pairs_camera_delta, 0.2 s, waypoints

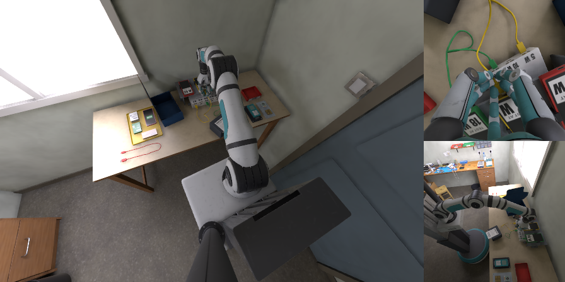R -40 -341 1007, 3 61 79, -43 -71 56, 19, tips 0 -17 147, 17 -5 147, 11 14 147, -11 14 147, -17 -5 147. Base. Camera 1692, 0 -46 -89

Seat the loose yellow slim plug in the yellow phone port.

position x=+0 y=+1 z=+0 rotation rx=+0.3 ry=-0.1 rz=+0.1 grip=+2 thumb thumb_x=+0 thumb_y=-1 thumb_z=+0 index index_x=+1 index_y=-1 index_z=+0 middle middle_x=-33 middle_y=-2 middle_z=-15 ring ring_x=+32 ring_y=-4 ring_z=-16 little little_x=+0 little_y=+0 little_z=+0 | base forward=+0 left=+1 turn_left=+0.0
